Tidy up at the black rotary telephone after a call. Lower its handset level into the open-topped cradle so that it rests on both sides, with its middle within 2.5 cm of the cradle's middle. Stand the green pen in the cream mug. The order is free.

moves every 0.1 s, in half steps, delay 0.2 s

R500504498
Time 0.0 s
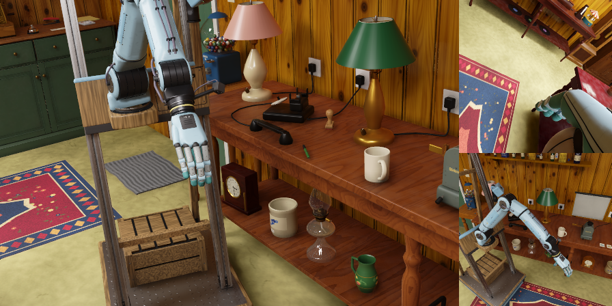C522 R468639562500600500527500404096t515488623i521606624m504606625r487607622l472604602e433540665

hold
Ri501500500r500489501l500498501
Ri502500500m501500500r500458494l502476507
Ri502500500m502500500r502437467l506446496
Rm502500500r503449447l507439468
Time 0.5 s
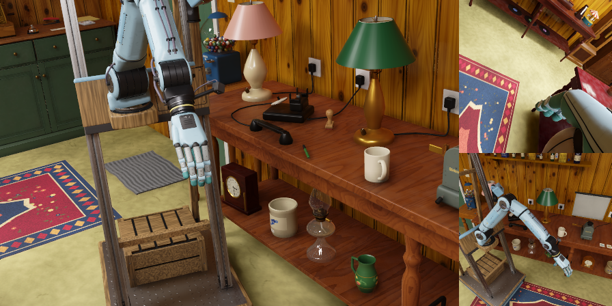C522 R468639562500600500527500404096t515488623i521606624m504606625r487604622l472604603e433540665

Rr502477457l505461455
Rl501488464
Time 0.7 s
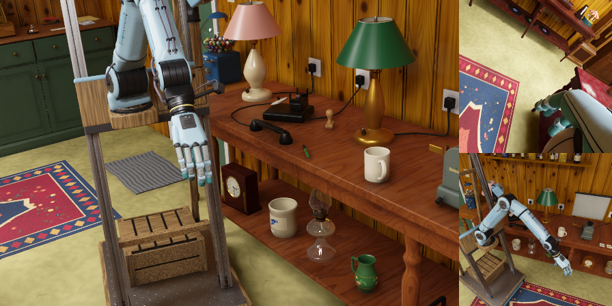C522 R468639562500600500527500404096t515488623i523605624m505606625r488563614l474577609e433540665

Rr500500496l500500486
Ri501498501r500500495l500501494
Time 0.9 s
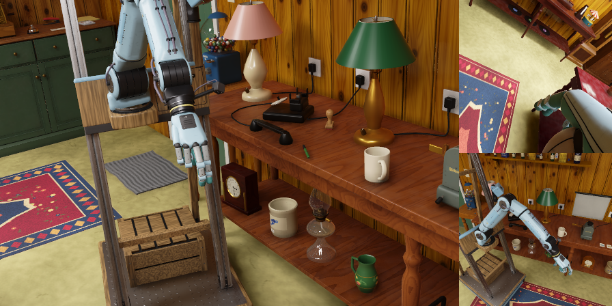C522 R468639562500600500527500404096t515488623i523606624m506606625r490540574l479538577e433540665

R507506507500498500500t500504501i500493501m500496500
R518508522502494500500t500507501i500490501m500493500
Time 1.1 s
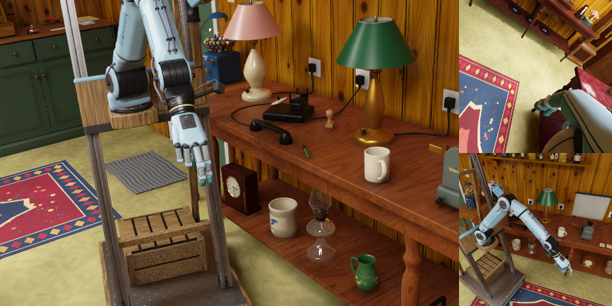C522 R468639562500600500527500404096t515488623i523606624m506606625r490540571l478538563e433540665

R538510546502488498500t500510501i500489500m500490500
R557514569504482499500t500510501i500490500m500489500
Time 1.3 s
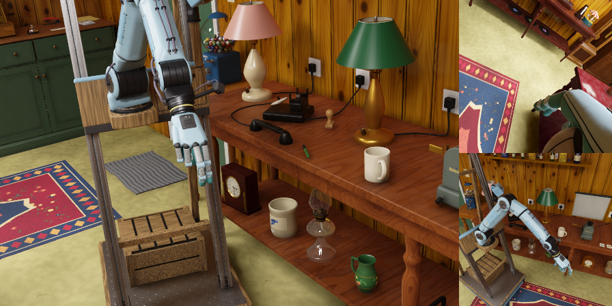C522 R468639562500600500527500404096t515490624i523600626m506604625r490540567l478539560e433539665

R571518590504476499500t500510500i500496500m500489500
R579518604504474499500t500505500i500495500m500495500
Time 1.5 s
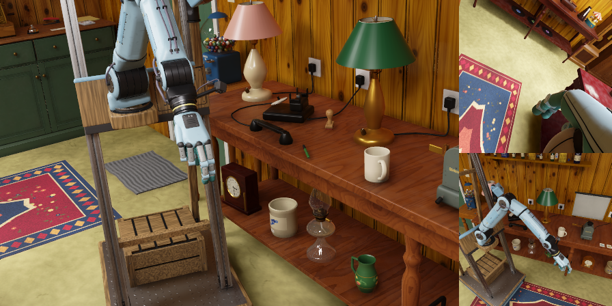C522 R470640565500600500530500405087t515495624i523595626m506599625r490540567l478539560e433539666

R582520608507472497500t500504500m500495500
R582520608507472497500t500501500i500501500m501500500
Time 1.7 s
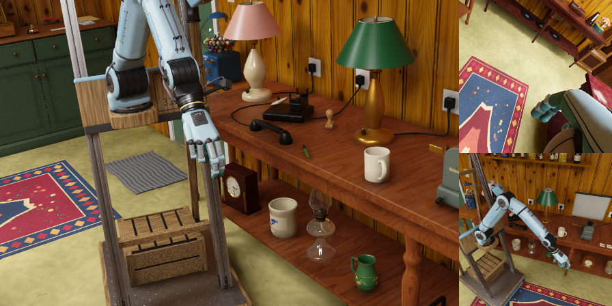C522 R476641573501600502536501407075t515501625i523590626m506592625r490540566l478539560e433537669

R582520608507472497500t500511500i500497500m500494499r500501498l501501499
R582520608507472497500t500501500i500499500m500498500r500501500
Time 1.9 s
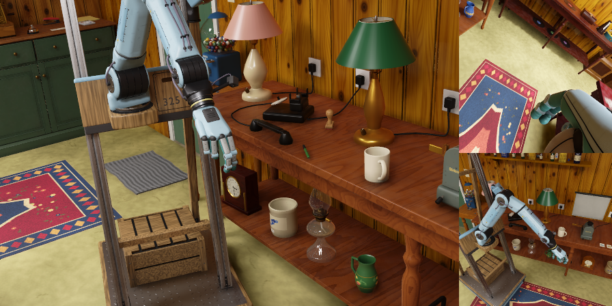C522 R483642583501600503543502410070t515504624i523588625m506590625r490540566l478539560e433535672

R580520610506472499500t500501500i500499500
R578520610506472499500i501500500
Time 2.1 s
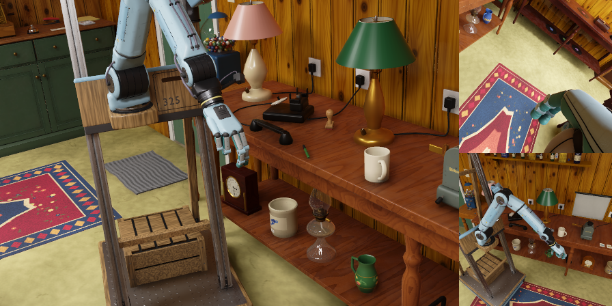C522 R490644592501600505551503414067t515506625i523588626m506588625r490540566l478539560e433534674

R577520612507472497500l500499500
R575520613507472497500i500499500
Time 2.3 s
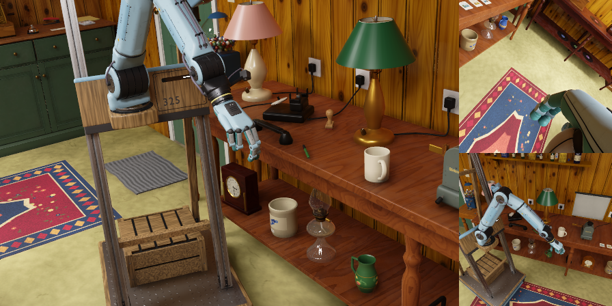C522 R498646605501600507560505420064t515507625i523587626m506587625r490541566l479540559e434532678

R573522615507472497500
R570520616507472497500
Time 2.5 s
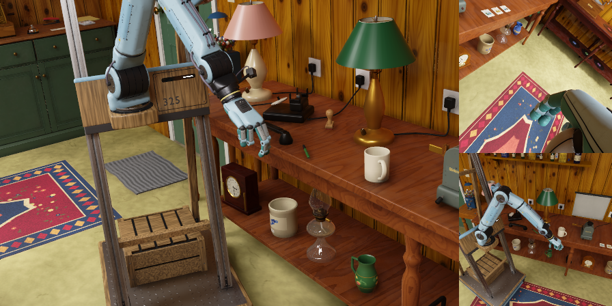C522 R503647612501600508565506424064t515507625i524587626m506587625r490541566l479539559e434532678

R568520618507470497500
R566522620507470497500
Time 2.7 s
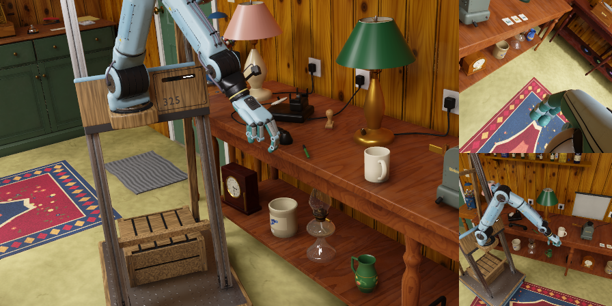C522 R511649625501599511572507431064t515507625i524586626m506587625r490541566l479539559e436531680

R561522621507470497500
R559522621507470497500
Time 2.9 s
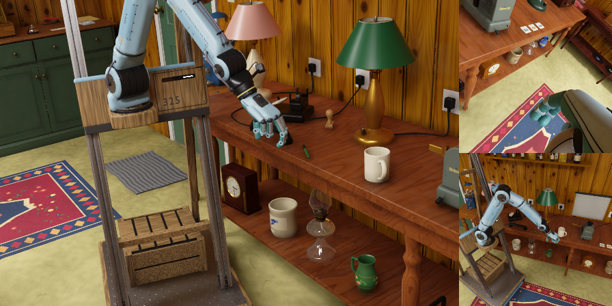C522 R515650633501599512577507436064t515507625i524586626m506587625r490541566l479539559e436531681

R557522622507470497500
R552522625507468497500
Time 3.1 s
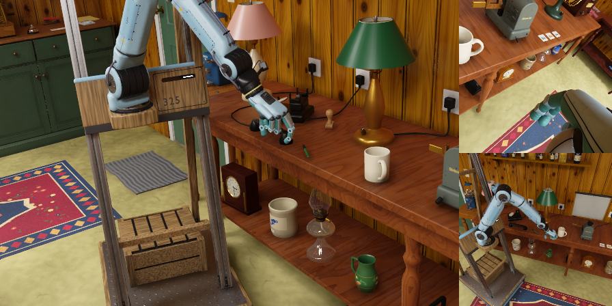C522 R520651644500599514582508444064t515507625i524586626m506587625r490541566l479539559e438532681

R548522627507468497500
R544522628507468497500
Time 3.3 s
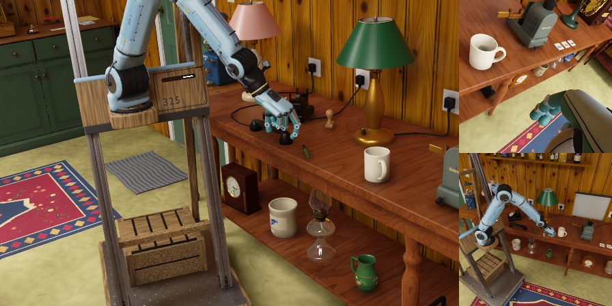C522 R525653654500599515587508451064t515507625i524586626m506587625r490541566l479539559e440532682

R538524629507468497500
R531524632507468497500
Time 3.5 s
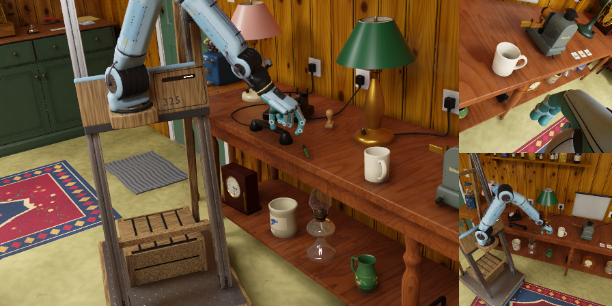C522 R530655669498598517592508463064t515507625i524586626m506587625r490541566l479539559e443534682

R525524633507468497500
R520522634507468497500
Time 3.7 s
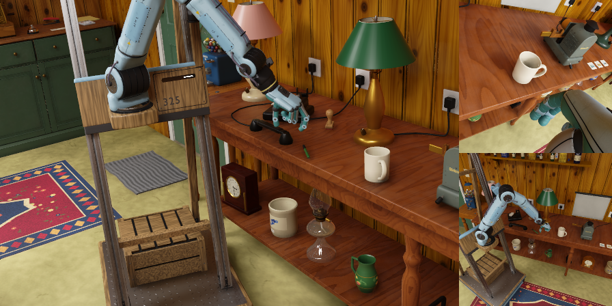C522 R533657680497598519596508472064t515507625i524586626m506587625r490541566l479539559e445535682

R510522634507468497500
R502524635509468497500
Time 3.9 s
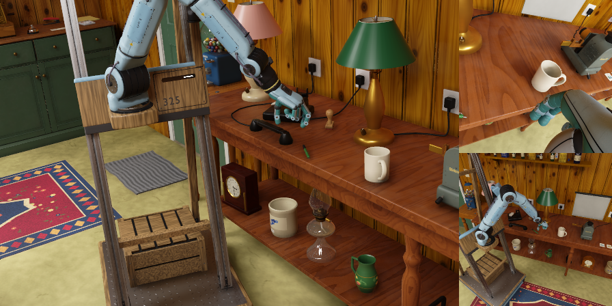C522 R535658689496598520597508479064t515507625i524586626m506587625r490541566l479539559e447535683

R492524633509468497500
R484524633507468497500
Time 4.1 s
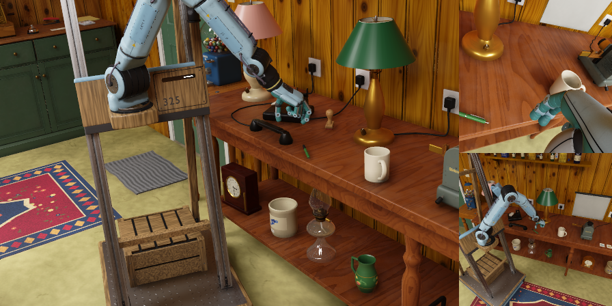C522 R536660701495598521599507489064t515507625i524586626m506587625r490541566l479539559e449537683

R478524632507470497500
R474522631507470497500
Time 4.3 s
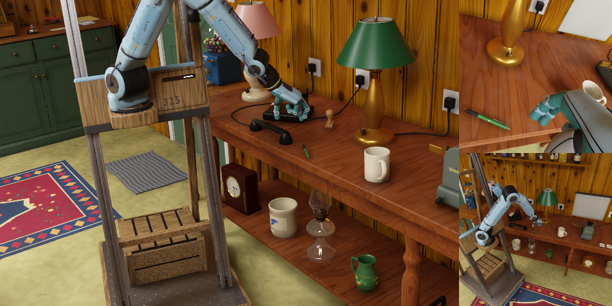C522 R535662716493597523600507501064t515507625i524586626m506587625r490541566l479539559e453539684

R474522631507470497500
R472522633507468497500
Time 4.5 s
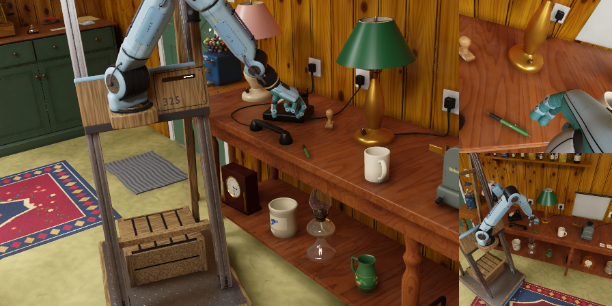C522 R534664725492597523600506508064t515507625i524586626m506587625r490541566l479539559e455539684

R474526631507468497500
R472528631509468497500
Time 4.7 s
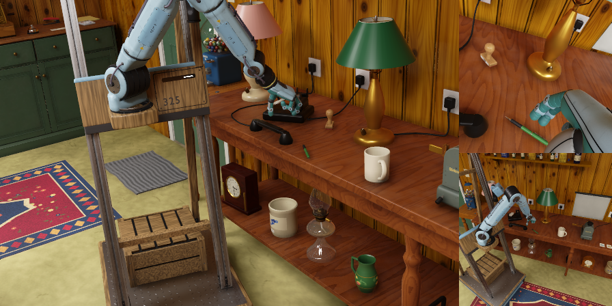C522 R531666739490596525598505519064t515507625i524586626m506587625r490541566l479539559e460542687

R475536628507470497500
R473548625506472499500
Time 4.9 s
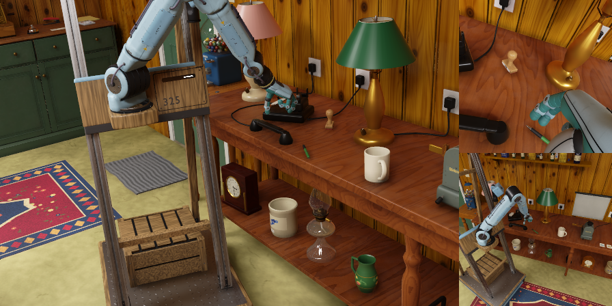C522 R528668751489596525596504529064t515507625i524586626m506587625r490541566l479539559e465544689

R477560618506474499500
R478572608506476499500
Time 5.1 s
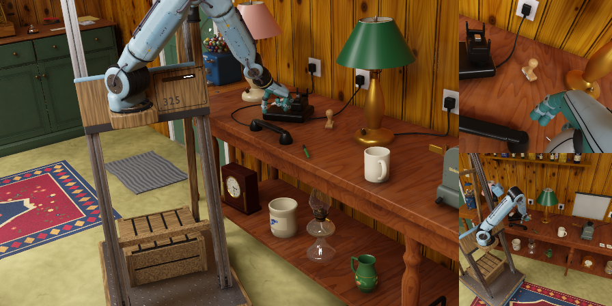C522 R526670759487596526593503535064t515507625i524586626m506587625r490541566l479539559e467546691

R482570586505480497500
R485562562502486498500
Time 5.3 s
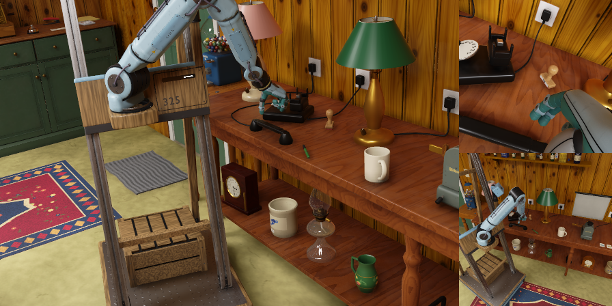C522 R523676773485595527589502545064t515507625i524586626m506587625r490541566l479539559e477553697

R492540535502492498500
R495522515
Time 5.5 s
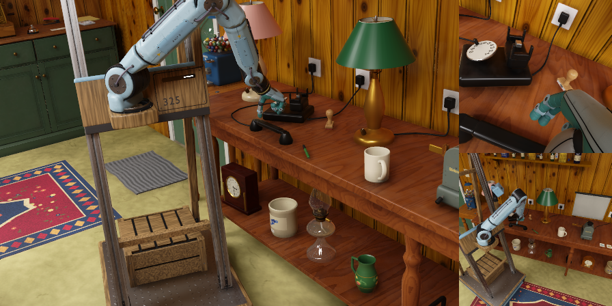C522 R522681779484595527587501549064t515507625i524586626m506587625r490541566l479539559e480557698

hold
hold
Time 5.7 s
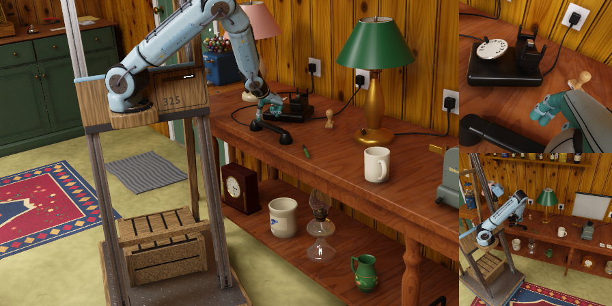C522 R521685783483595527585500552064t515507625i524586626m506587625r490541566l479539559e485561701

hold
hold
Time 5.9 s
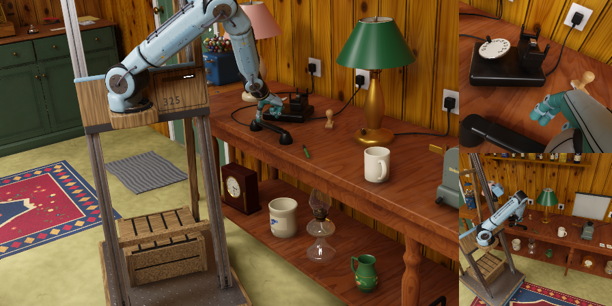C522 R521686784484595527585500552064t515507625i524586626m506587625r490541566l479539559e485561701

hold
hold
R499502494
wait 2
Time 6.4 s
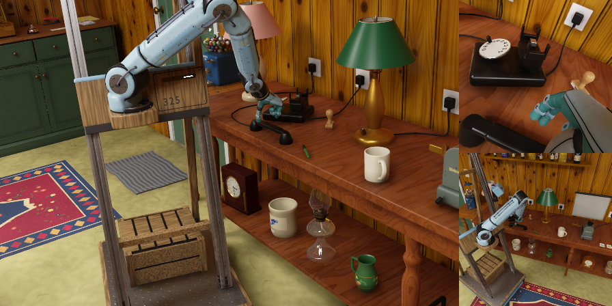C522 R521686784484595527585500552064t515507625i524586626m506587625r490541566l479539559e485561701

hold
R500504498t500499500
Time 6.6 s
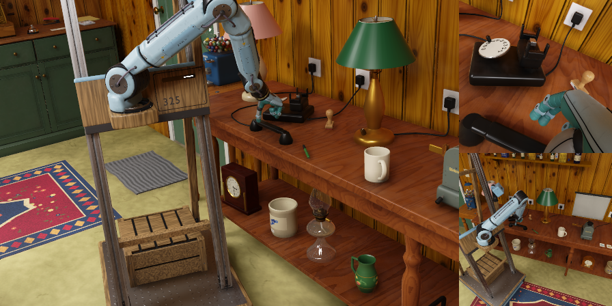C522 R521686783484595527585500552064t515507625i524586626m506587625r490541566l479539559e485561700

R502508500t500503500i500497500m500496500
R504516503t500504500i500496500m500495500
R505528505i500495500m500495500
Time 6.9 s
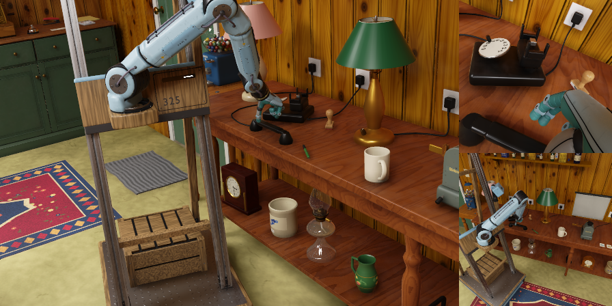C522 R521686783484595527585500552064t515507625i524586626m506587625r490541566l479539559e485562700

R505540505t500504500i500495500m500495500e525532511
R505544505t500504500i500495500m500495500e527538509
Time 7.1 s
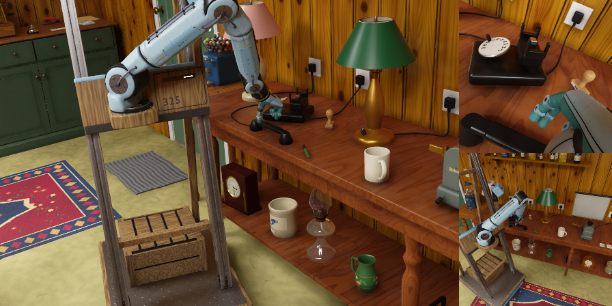C522 R521687784484595527585500552058t515510625i524583626m506583625r490541566l479539559e486562701

R504544503t500504500i500495500m500495500e525536507
R502534500t500504500i500495500m500495500e517524505
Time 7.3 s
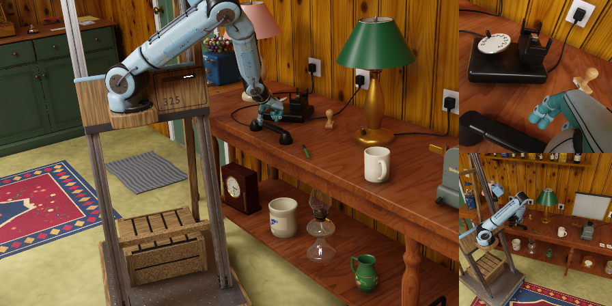C522 R522692784483595527585500552051t515512625i524579626m506579625r490541566l479539559e489567701

R500524498t500504500i500495500m500495500e511516508
Rt500504500i500494500m500495500e505506507
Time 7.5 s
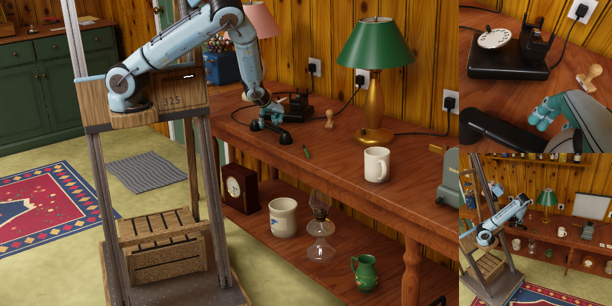C522 R522695785483595527585500552046t515515625i524576626m506576625r490541566l479539559e491570701

R498506498t500505500i500494500m500495500
Rt500505500i500494500m500495500
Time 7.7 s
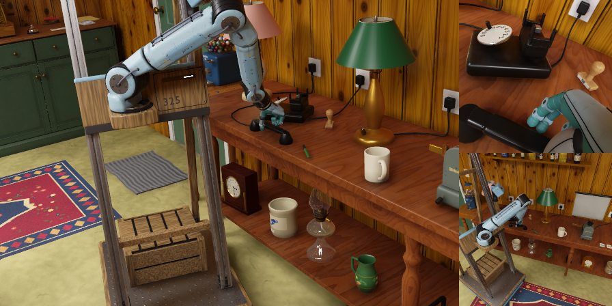C522 R522696785484595527585500552042t515517625i524574626m506574625r490541566l479539559e491571701

Rt500505500i500494500m500495500
Rt500505500i500494500m500495500
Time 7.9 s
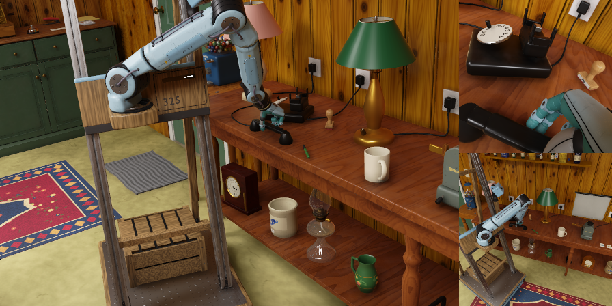C522 R522697785484595527585500552034t515520625i524569626m506570625r490541566l479539559e491571701

Rt500505500i500499500m500495500
Rt499506500m500495500
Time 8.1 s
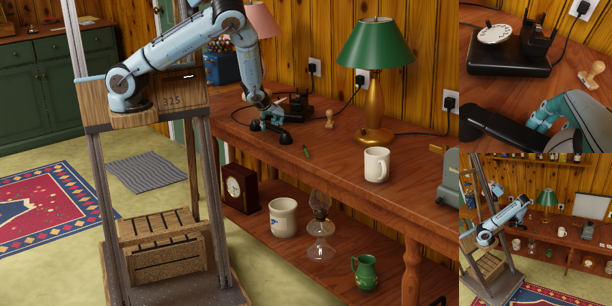C522 R522697785484595527585500552029t516523625i524566626m506567625r490541566l479539559e491571701

Rt500508499i499494499m500497499r500500499
Rt501522493i498486496m500490495r500500497l500501498
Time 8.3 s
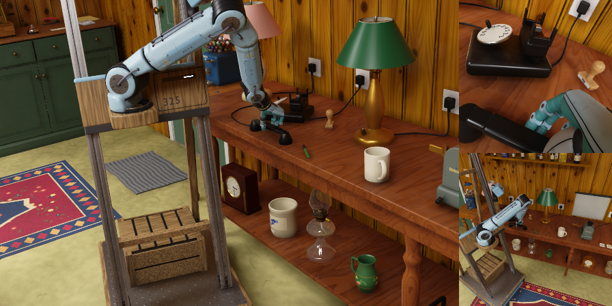C522 R522696785484595527585500552027t515524625i524566626m506566626r490541566l479539559e491571701

Rt503535486i497480493m499484492l501500497
Rt504539483i497479492m499482491r500500497l501501497
Rt504539483i497478492m499481492r500500497l501501498
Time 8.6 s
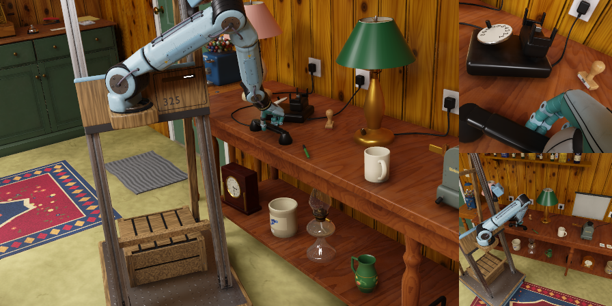C522 R522697785484595527585500552025t515525625i523565626m506565625r490541565l478539558e491571701

Rm499481491r500500497l501500498
Rr500500497l500500498
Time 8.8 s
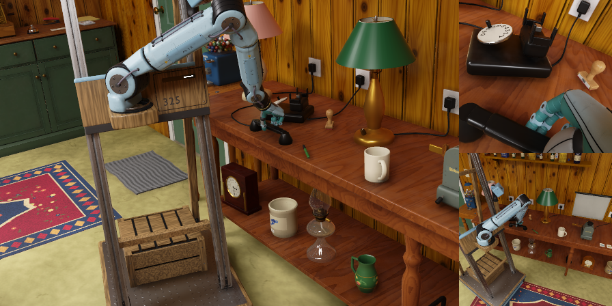C522 R522697785484595527585500552023t515526624i523565626m506565625r490540563l479539556e491571701

Rr500500497l500500498e501506492
Re504518480
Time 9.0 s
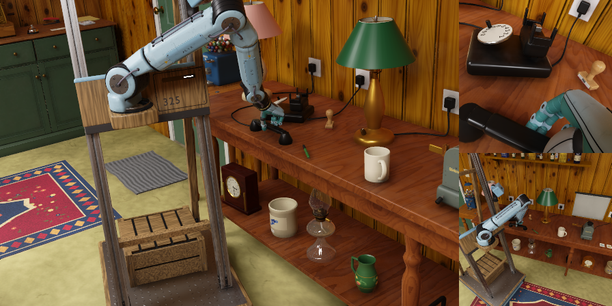C522 R522697785484595527585500552023t515526624i522565626m505565625r490540561l479540555e491571701

Rr500501497l500501498e504526466
Re505530462
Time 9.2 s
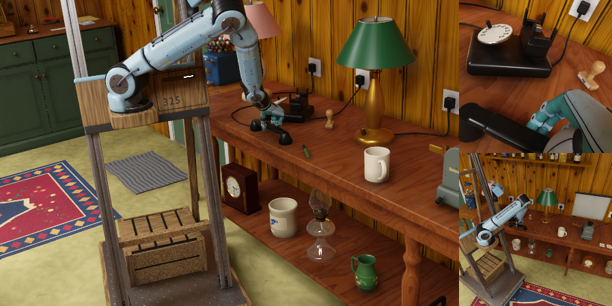C522 R522696785484595527585500552023t515526624i522565626m504565625r490540560l479540554e491572701

Re503534460
Rr500501499l500501499e503534460
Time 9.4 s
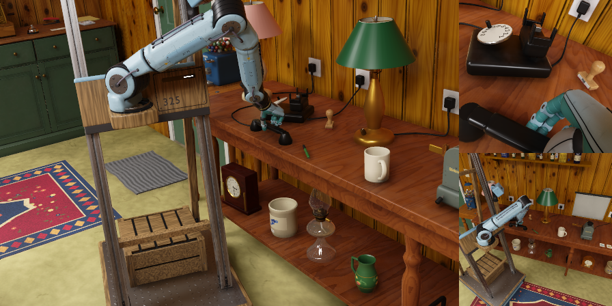C522 R522696785484595527585500552023t515526624i522565626m504565625r490541559l479540553e492574697

R500490498500502500500e498516475
R502474500500504500500e491486494
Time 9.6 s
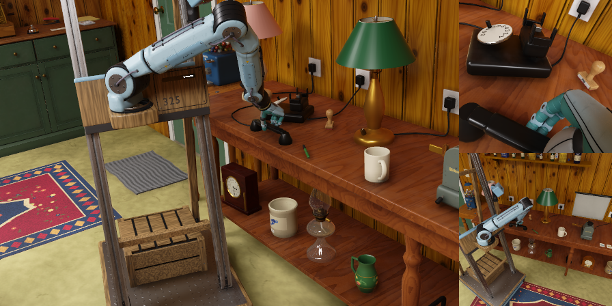C522 R522696785484595527585500552023t515526624i522565626m504564625r490541557l478541552e492577693

R503440505500506500500r499501499e477442516
R507408507500508500500
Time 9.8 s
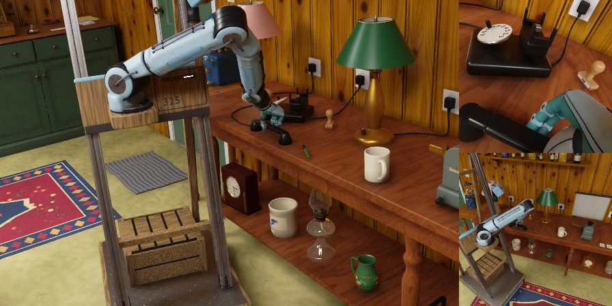C522 R522696785484595527585500552023t515526624i522565626m504565625r490542557l478541551e492580690

R512382514500516500500
R520374522500524500500
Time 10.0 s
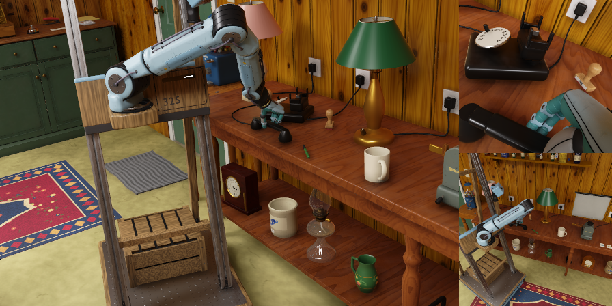C522 R523693785484595527586500550023t515526624i522565626m504564625r490542557l478542551e491577690

R526384533500532500500
R533406543500540500500
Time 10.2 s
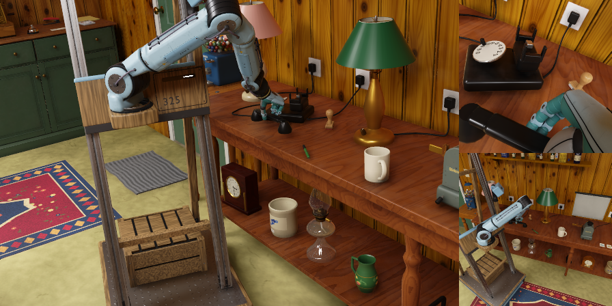C522 R524683786485595528588500547023t515526624i522565626m504565625r490543556l478542551e486567693

R536436547500546500500
R540458550500548500500e482462600
